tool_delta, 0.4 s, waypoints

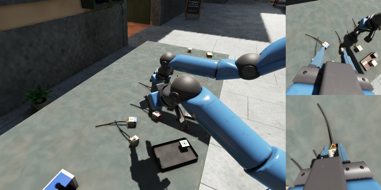R 79 528 786, -18 94 30, 86 0 52, 30. L 34 388 494, -34 69 64, 88 0 47, 56. Camera 550, 1 58 81, 100 -1 0

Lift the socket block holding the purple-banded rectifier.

R511488432503479506486
